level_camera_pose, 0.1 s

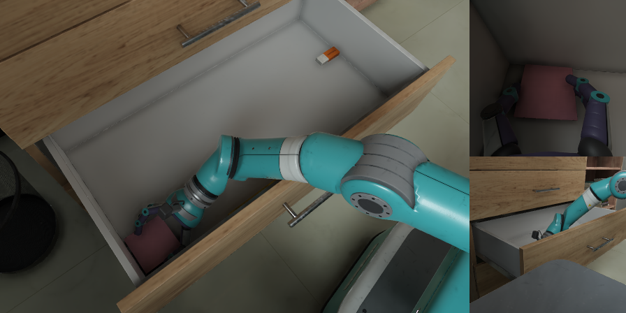R -125 704 166, -64 57 -52, -67 -10 73, 70, tips 0 -46 122, 10 32 123, -10 45 123. Camera 720, 4 89 45, 100 -4 0
R469676292436557448433490573070t500500500i500500500m500500500

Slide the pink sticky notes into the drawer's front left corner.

R468676291436556448433490573056t500507500m500488500
